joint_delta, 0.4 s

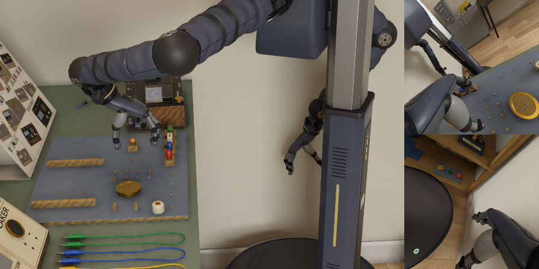R joints -44 21 -14 86 -4 -22 25, 70 -264 533, -33 -3 -94, 94 7 -33, 96, tips 15 -12 123, 21 106 124, 4 106 125, -13 107 122, -28 104 102. L joints 58 82 -78 99 113 -93 -127, 322 420 913, 0 0 -100, 79 62 0, 72, tips 15 -3 124, 23 -90 126, 6 -90 125, -10 -40 66, -21 -39 60. Torso joints 741. Base. Camera -462 1712 1658, 38 -82 -44, -91 -41 -4

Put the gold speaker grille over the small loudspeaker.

Rt500500500i500500500r500500500 L466561498412505491372501t500500500i500500500m500500500l500501500 B500500500
